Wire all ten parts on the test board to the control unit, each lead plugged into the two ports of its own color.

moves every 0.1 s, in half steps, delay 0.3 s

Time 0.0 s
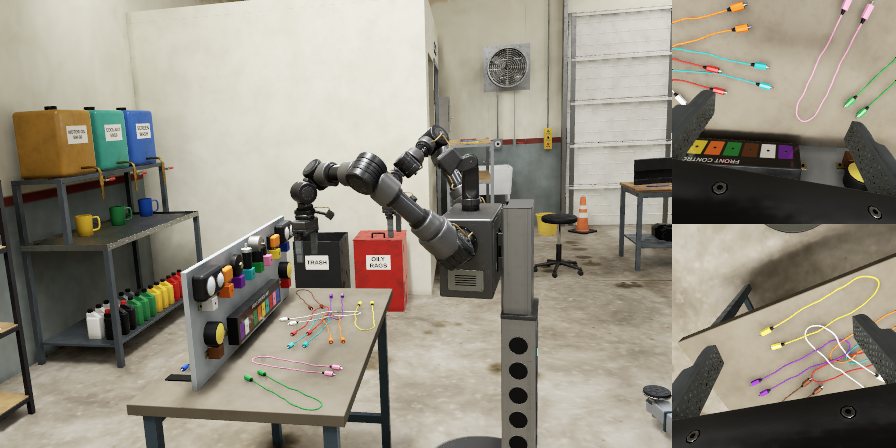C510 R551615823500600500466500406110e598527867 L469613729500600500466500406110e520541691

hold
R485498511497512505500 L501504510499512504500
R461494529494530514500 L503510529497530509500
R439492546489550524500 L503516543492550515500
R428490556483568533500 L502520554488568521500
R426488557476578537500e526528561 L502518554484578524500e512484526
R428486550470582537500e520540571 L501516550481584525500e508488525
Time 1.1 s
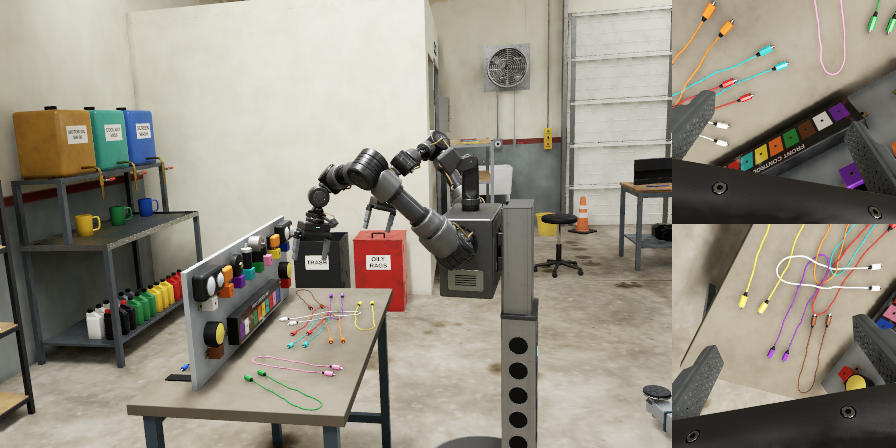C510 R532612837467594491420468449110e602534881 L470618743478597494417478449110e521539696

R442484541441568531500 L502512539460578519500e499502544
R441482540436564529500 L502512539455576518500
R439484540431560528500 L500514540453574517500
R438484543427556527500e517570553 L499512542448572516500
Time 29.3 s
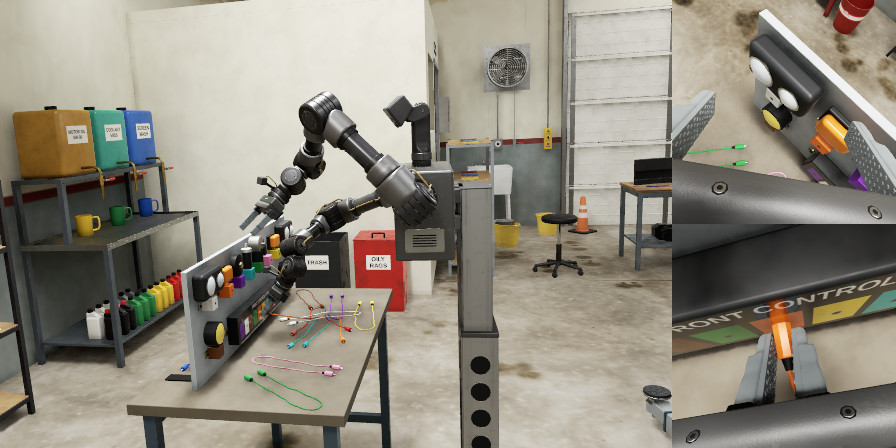C510 R421676780442580512520500598015e489595825 L425582701431565467457500590110e489495684

R523476495 L529522491501504496460
R544458486500494500500 L557544482500510492460
R562458470500470500500 L585564471500516487460
R571472459500446500506 L602580466500522481460e486506477
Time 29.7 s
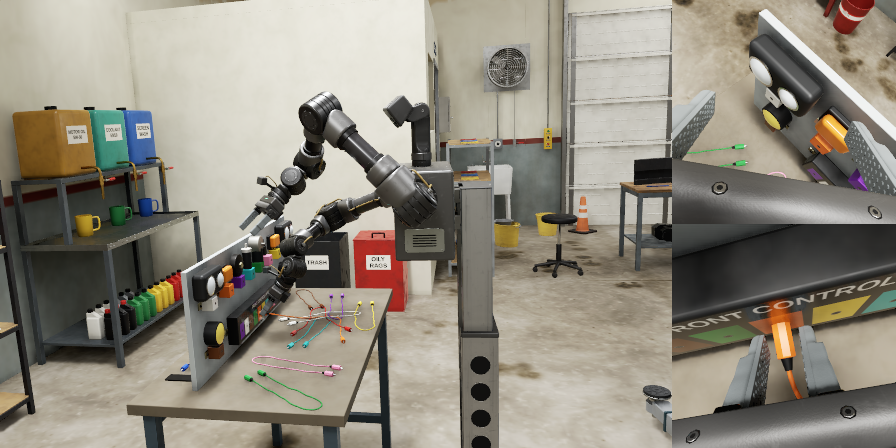C510 R421676780442580512520500598027e489595825 L425583701431565467457500590110e488495684

R567494454500430500500 L600596466503528476460e474520477
R557508455500426500500 L589612470503532476470
R549520457500422500500 L564628476505536475500
R547524456497418499500 L538640482505538475500e398624442
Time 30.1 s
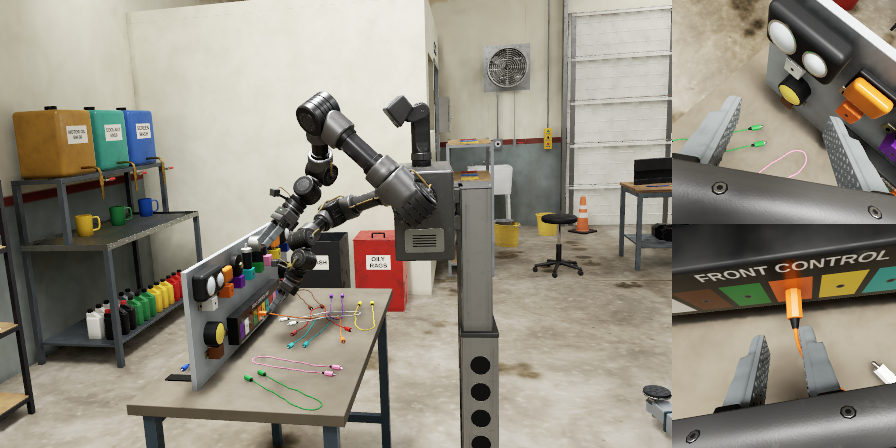C510 R430669776441580505508500600027e492591832 L437592697433569472464503593070e487496681

R550528451497412499500 L512646486506536479500e390656411
R549530449498412501500 L496644489505534484500e404676381
R546536448498418501500 L486634490505528488500e432670370
R537540453498430501500 L487616492503522491500e460662374
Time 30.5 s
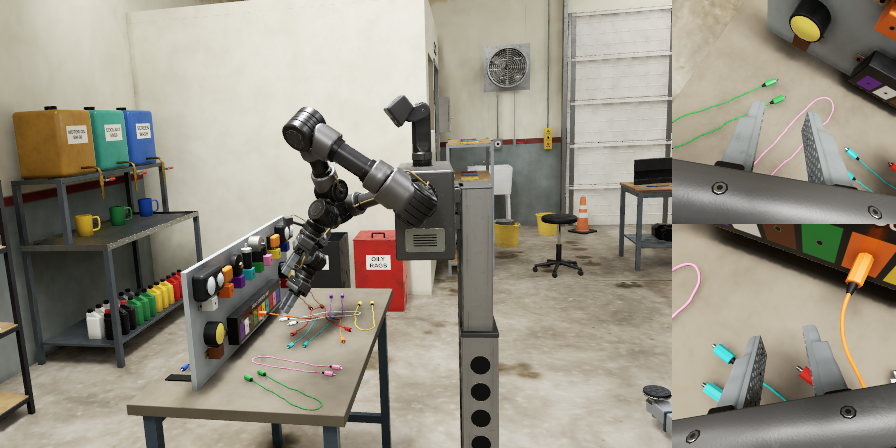C510 R442670768446580476459499591033e498590842 L453615692440579489487504599033e473510674

R520538458498452501500 L487588493503514495500e484624402
R507536470500470500500 L492564494501508497500e495594432
R499520484 L494532500503504501500
hold
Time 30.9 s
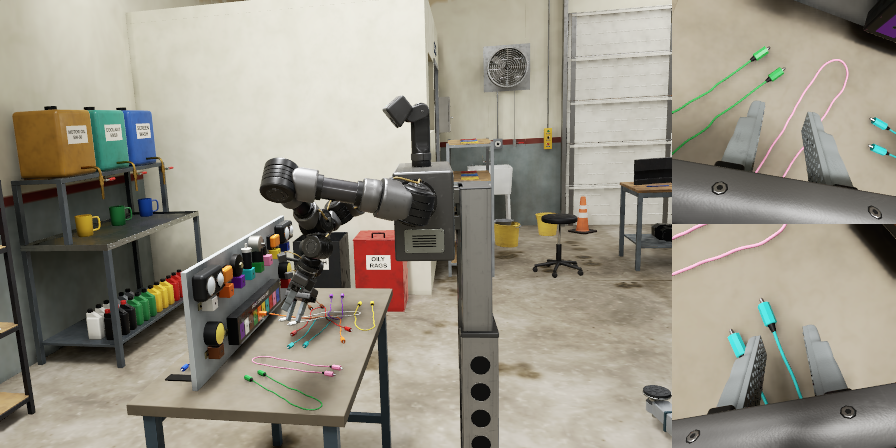C510 R450677758467580450416500555033e497591841 L452642690449586503509501600033e458543652

hold
L501498502500500500500
hold
R500500500500500500494
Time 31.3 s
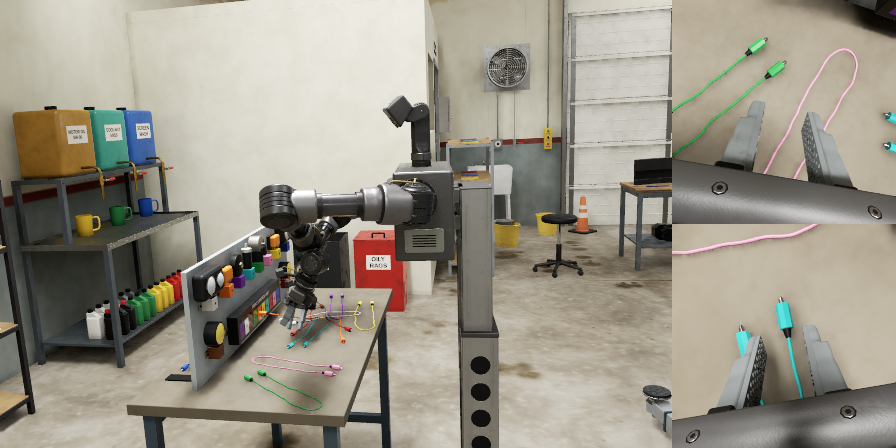C510 R452683752477580445408500538033e495593836 L451654689450587507515500599033e458556643

R498512492
R493532479
R488546470498498501500
R487550466
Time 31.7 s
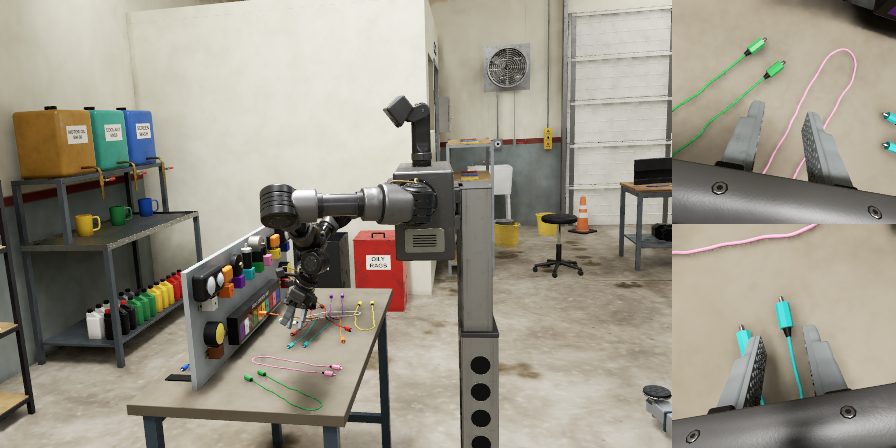C510 R452683753477580445408500538033e495593837 L451654689450587507515500599033e458556643

R489542472
R493532477
R494518489
R498506494500500500481
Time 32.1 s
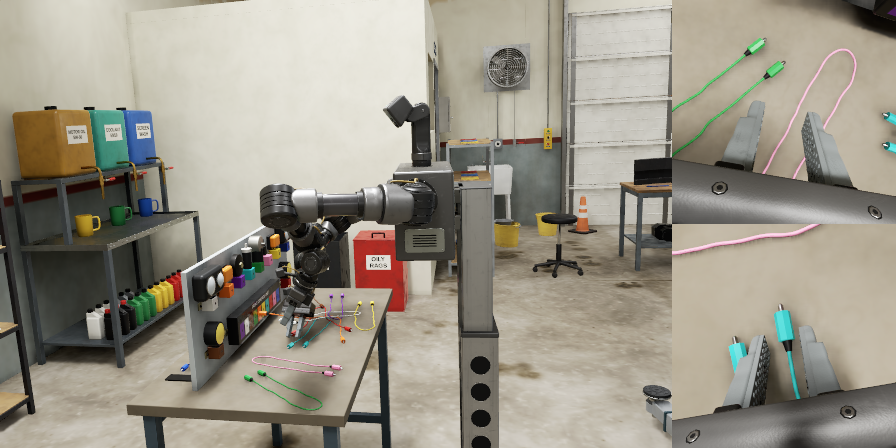C510 R450690748478580444407500538027e494599830 L451654689450587507514500599033e458556643

hold
hold
hold
hold
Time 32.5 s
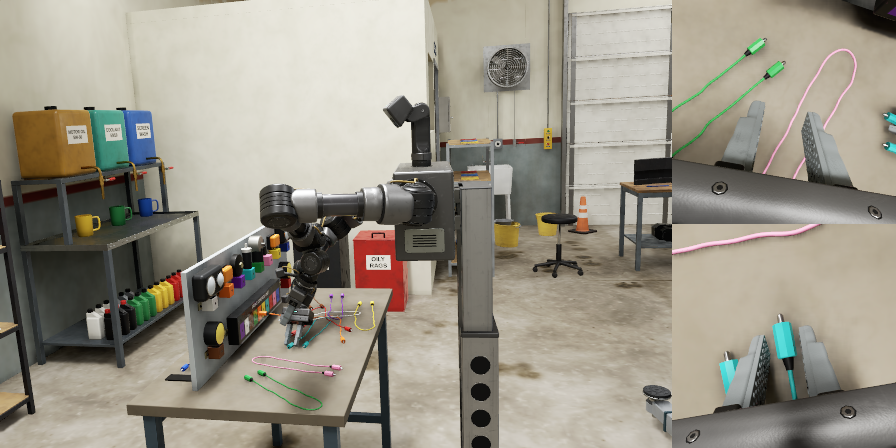C510 R449695745478580444407500537026e493602826 L451654689450587507515500599033e458556643

R502480499502502499500
R506448498504502499500
R526420490508504498500
R558410478511506494500
